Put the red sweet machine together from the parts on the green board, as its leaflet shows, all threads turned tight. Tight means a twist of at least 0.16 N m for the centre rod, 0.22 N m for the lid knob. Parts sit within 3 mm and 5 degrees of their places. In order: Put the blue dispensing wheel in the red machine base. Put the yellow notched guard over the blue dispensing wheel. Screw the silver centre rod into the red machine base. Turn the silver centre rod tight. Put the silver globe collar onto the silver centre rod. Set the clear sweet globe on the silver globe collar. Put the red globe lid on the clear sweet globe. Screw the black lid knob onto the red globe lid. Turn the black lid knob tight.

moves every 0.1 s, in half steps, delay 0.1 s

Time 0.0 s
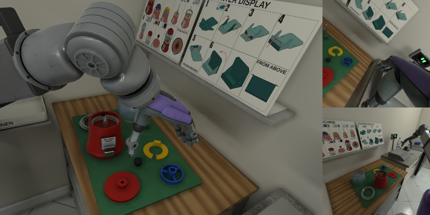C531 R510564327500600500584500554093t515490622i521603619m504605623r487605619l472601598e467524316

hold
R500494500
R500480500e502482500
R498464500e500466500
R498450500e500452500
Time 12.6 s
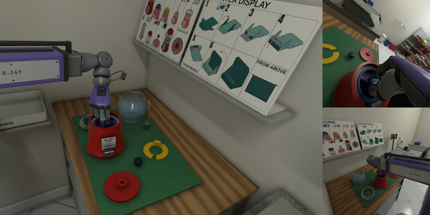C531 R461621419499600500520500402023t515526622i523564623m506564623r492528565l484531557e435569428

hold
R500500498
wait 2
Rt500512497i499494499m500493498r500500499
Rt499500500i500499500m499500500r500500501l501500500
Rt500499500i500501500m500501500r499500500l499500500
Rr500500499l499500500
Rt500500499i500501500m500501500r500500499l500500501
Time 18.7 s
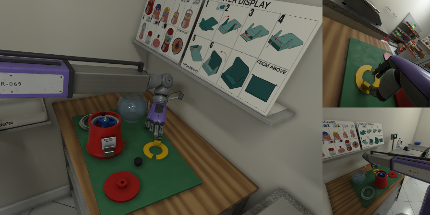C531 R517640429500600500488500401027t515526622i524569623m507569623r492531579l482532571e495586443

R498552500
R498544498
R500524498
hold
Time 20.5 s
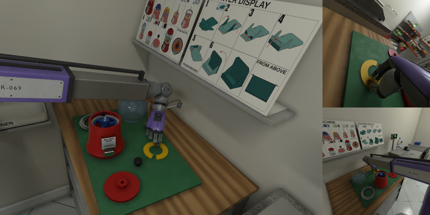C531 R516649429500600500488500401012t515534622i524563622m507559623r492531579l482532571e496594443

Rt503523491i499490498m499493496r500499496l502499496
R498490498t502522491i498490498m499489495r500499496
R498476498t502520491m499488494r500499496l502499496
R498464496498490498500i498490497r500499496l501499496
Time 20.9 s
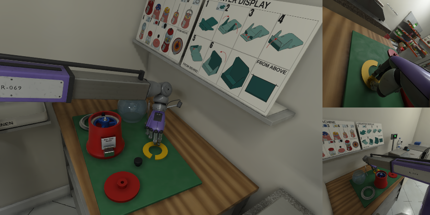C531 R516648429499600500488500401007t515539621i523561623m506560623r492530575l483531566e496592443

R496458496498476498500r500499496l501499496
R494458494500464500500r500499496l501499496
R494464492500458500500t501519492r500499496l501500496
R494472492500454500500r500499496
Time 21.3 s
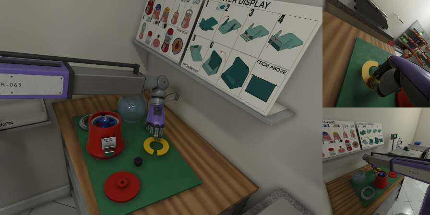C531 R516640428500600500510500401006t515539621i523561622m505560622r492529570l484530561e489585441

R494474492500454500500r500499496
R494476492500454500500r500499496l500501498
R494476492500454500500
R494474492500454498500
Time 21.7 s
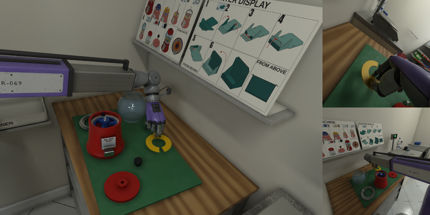C531 R515635427499600499542500409007t515539621i523561622m505560622r492528566l483531558e479581437

R492474493502454498500
R492474493502454500500r500501498
R494474492500454500500
R494472492500452500500
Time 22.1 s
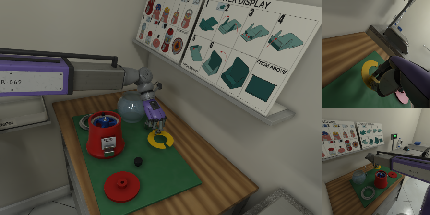C531 R513630426499600499569500428006t515539621i523561622m505560622r492528565l483531557e471577429

R491472491500452500500
R491472491502448498500t500518492r499501498
R492472493502446498500
R491472491502442500500
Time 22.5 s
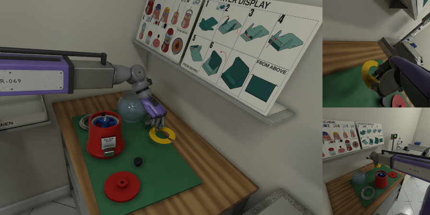C531 R512625425500600499591500458006t514539621i523561622m505560622r492529565l483531557e464572420

R491470491500436500500
R491466489500432500500
R489462489502430500500
R489462489502430500500
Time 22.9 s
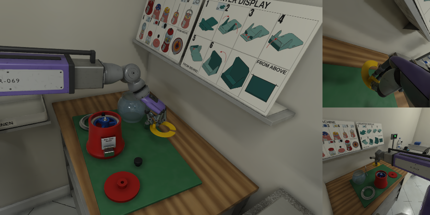C531 R510619423500600499600500504006t514539621i523561622m505560622r492529565l483531557e460566407

R489462489502430500500
R489462489502430500500
R491462489502430502500
R491462489502430502500
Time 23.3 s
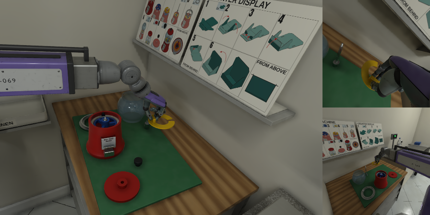C531 R508611421500600499586500551006t514539621i523561622m505560622r492529565l483531557e462560395

R489462489502430502500
R489458489502440502500
R487456489502456502500
R489464491500474502500
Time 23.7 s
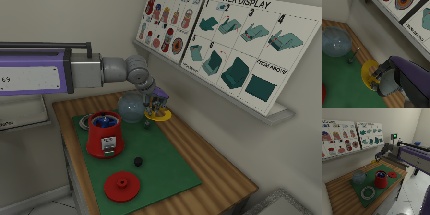C531 R506603419501600499558500581006t514539621i523561622m505560622r492529565l483531557e468554387

R494482494500490502500
hold
hold
hold
Ri499489497r500500498
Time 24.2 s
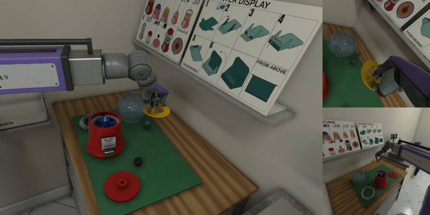C531 R505601418500600499555500584006t514539621i523561622m505560622r492529565l483531557e469552386

Rt500517493
hold
hold
B498498503
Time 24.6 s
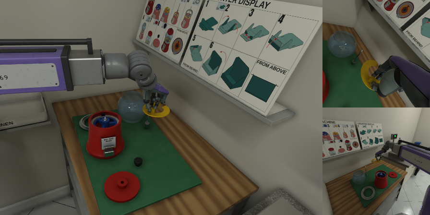C531 R505601418500600499555500584007t514538622i523560622m505560622r492529565l483531557e469552386

B492492511
B483483522
B475474533
B469467543
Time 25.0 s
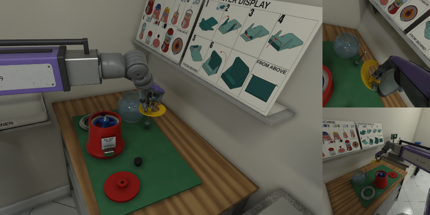C531 R498601419500600499549501587007t513538622i523560622m505560622r492529565l483531557e464552384

B464461551
B460457556
B457454560
B458454560
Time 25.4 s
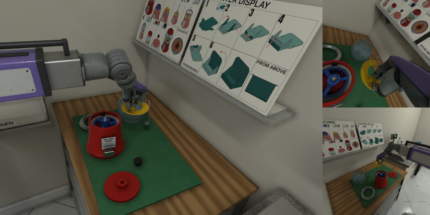C531 R481601417500600499534500594007t513538622i523560622m505560622r492529565l483531557e453552377

B459455558
B461458555
B466464547
B472471539
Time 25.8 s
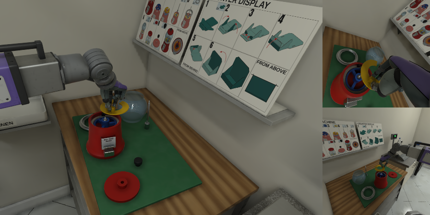C531 R464601412500600500518500598007t513538622i523560622m505560622r492529565l483531557e443552369

B480479528
B488487517
hold
hold
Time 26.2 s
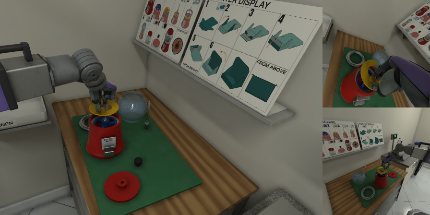C531 R459601410500600500513500599007t513538622i523560622m505560622r492529565l483531557e440552366

hold
hold
hold
R504506498500488500500
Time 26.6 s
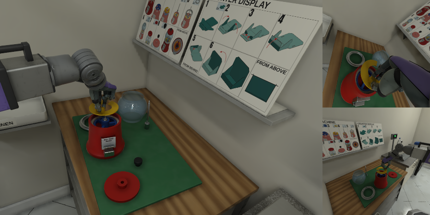C531 R459601411500600500513500599007t513538622i523560622m505560622r492529565l483531557e440552366

R510514499500476502500
R516522501500464502500
R518526501500458502500
R518528499500456504500
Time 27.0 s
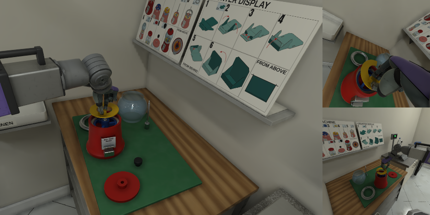C531 R461605411500600499490501599007t513538622i523559622m505560622r492529565l483531557e449555368

R516526499500458504500
R514520499500466502500
R510516499500476502500
R504508500500488502500
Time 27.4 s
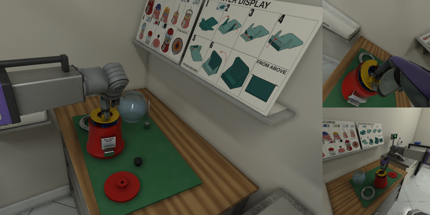C531 R464610411498600499466500594007t513538622i523559622m505560622r492529565l483531557e459559371

hold
R500496498
hold
hold
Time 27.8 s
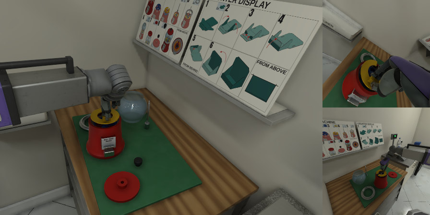C531 R464610411497600499464500593007t513538622i523559622m505560622r492529565l483531557e460560371

hold
R500510498510498501500
R500522496518498505500
R500522496516498505500
R500514496t502517493m500488494
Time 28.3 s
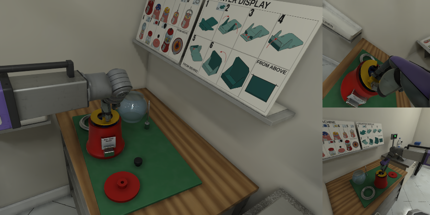C531 R464613411495600507464492593007t513538622i523559622m505560622r492529565l483531557e461565368

R500506494
R501506492
R502510494
R502514498
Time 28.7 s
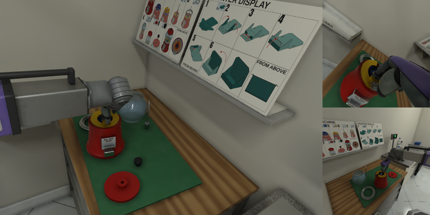C531 R465615410495600508463490592007t514538622i523559622m505559622r492529565l483531557e461567367

R500512500494500496500
R498506502488500495500
R496504504486500495500
R498504504488500495500
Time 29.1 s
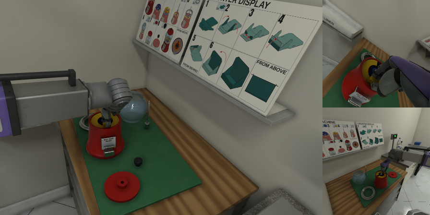C531 R465618411497600503463496593007t514538622i523559622m505559622r492529565l483531557e460567370

R498502502
hold
hold
hold
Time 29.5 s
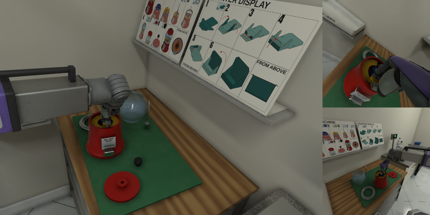C531 R464618411499600499463501593007t514537622i523560622m506560622r492529565l483531557e459566371

Rt501509497i499495499m500494498r500500499l501500500
Rt500501500i500501500m500501500r500500499l500500499
Rt500499500r499500500l500500501
Rr499500500l500500501
Rt500499500i500501500m500500499r500500501
Rt500498500i500502500m500501500r501500500
Rt500497500i500505500m500502500
Rt500496500i500502499m500502500r500500499
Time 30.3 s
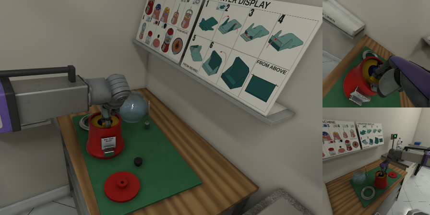C531 R464618411499600499463501593011t514536622i523563623m506563622r493529565l483531557e459566372

Ri500500499
Rt500495501i500498500m500499500
R500492498t500495501i500497500
R500478498i500497500
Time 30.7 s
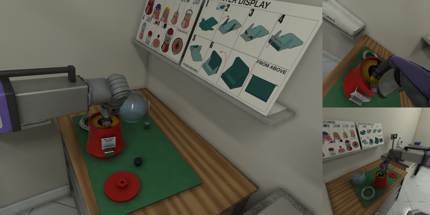C531 R464618411499600499463501593013t514534621i523562622m506563622r492529565l483531557e459566372

R500464498t500495501i500497500
R500452498t500499500r499500500
R500458498t501499500i500501500m500501500r500500504l500501504
R500478498t501500500i500503500r499502509l500500508
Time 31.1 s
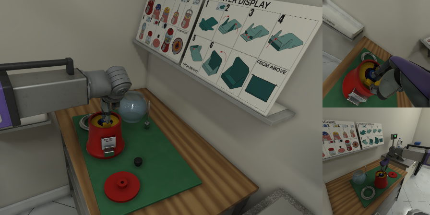C531 R464610411499600499463501593015t514531622i523560622m506562622r492528566l483531558e459559371

Rt501500500m501501500l500499508
R498498500i501503500m501501500r500501506l500501508
Rr500501503l499502504
Rr500501503l500502505
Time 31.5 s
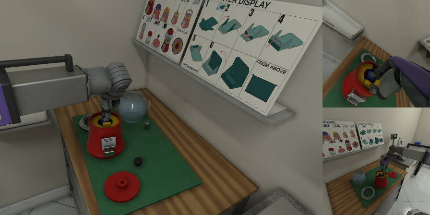C531 R464609411499600499463501593018t515531622i524564623m506564622r492530576l482532567e459559372

Rl500501502
R506498502500502500500t500496500i500504500m500504500l500500503
R517496509t500493500i500507500m500508500
R529496520498508502500t500490500i500510500m500510500
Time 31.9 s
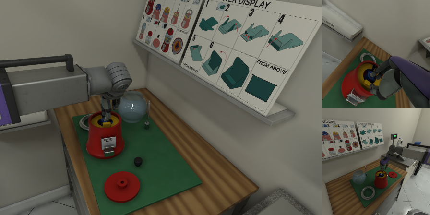C531 R466609412499600499464501593025t514528622i524567623m507568622r491531578l482532570e460558372

R544496533498520506500t501490500i500511500m500511500
R557502543499532508500
R565512546499542510500t500496500
R565522546499544512500t500498500
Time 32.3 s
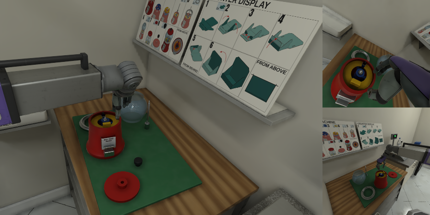C531 R476610420492600498483501598045t515518622i524578623m507578623r491531578l482532570e469560379

R565532546501544512500
R565538546503544512500
R565544548503546512500
R567544550503548512500
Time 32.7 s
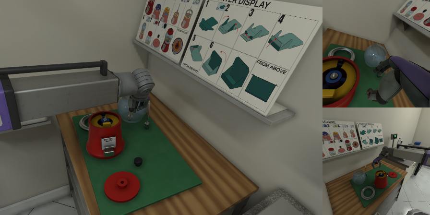C531 R489618430482598502514501599046t515517622i524578623m507578623r491531578l482532570e478567386

R567546550505550510500
R569548550507552510500
R565550550507552512500
R556554557509550511500
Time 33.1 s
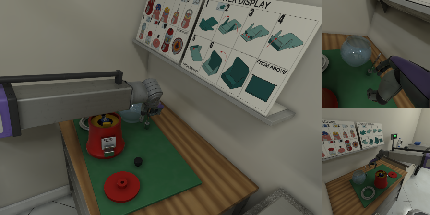C531 R503628441476596512547501588046t515517622i524578623m507578623r491531578l482532570e486577394

R538558566511550511500
R518558563510544507500
R499552548506528504500
R490536527504512500500
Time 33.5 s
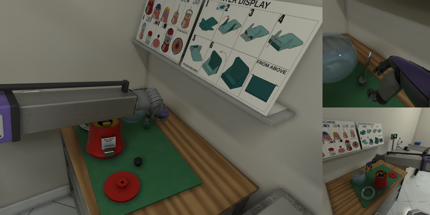C531 R508639454474594524570501572046t515517622i524578623m507579623r491531578l482532570e485589403

hold
R494502500502502500500
hold
hold
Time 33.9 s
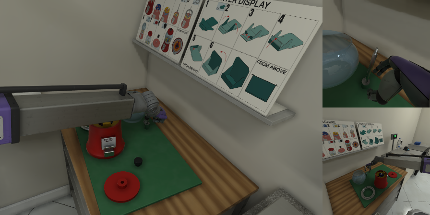C531 R507641456475593526571500570046t515517622i524578623m507579623r491531578l482532570e484591404

hold
hold
R493518508
R483538517
R481544521
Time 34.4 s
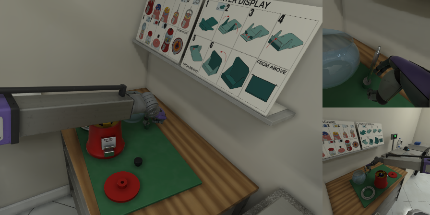C531 R505645458475593526571500570046t515517622i524578623m507579623r491531578l482532570e483594406

R483536515
R490522507
hold
hold
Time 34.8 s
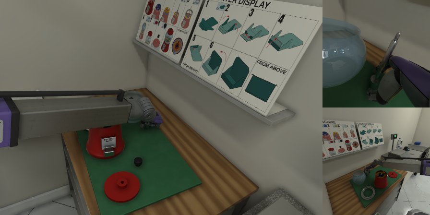C531 R503651460475593526571500570046t515517622i524578623m507579623r491531578l482532570e481599408

hold
hold
hold
R498496500
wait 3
Rt500504500i500497500m500497500
Rt500505500i500495500m500496500
Rt500505500m500496500
